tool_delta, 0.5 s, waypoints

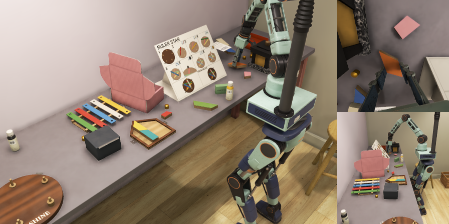R 408 1076 2011, -15 98 10, -53 1 -85, 46. Base. Camera 1124, -1 59 81, 100 2 0

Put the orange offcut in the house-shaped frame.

R476559420500499502491 B500500500
